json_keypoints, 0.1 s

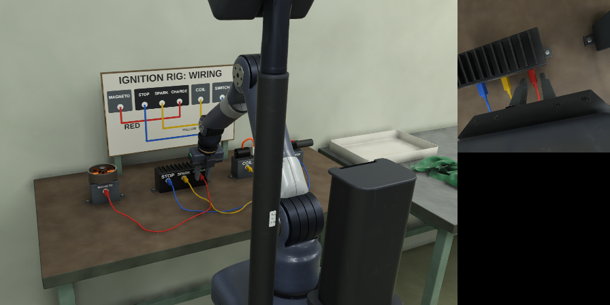R 611 9 55, 35 1 -94, 0 -100 -1, 28. Base. Camera -664 527 688, 84 -41 -37, -43 -90 2
{"arm": {"points": [568.6, 8.0, 167.7, 610.6, 32.9, 55.5, 610.4, -15.0, 55.1]}, "base": [0.0, 0.0, 0.000]}

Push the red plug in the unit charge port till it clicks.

{"arm": {"points": [553.5, 8.4, 188.8, 595.6, 33.3, 76.6, 595.5, -14.6, 76.1]}, "base": [0.1, -0.1, 0.000]}
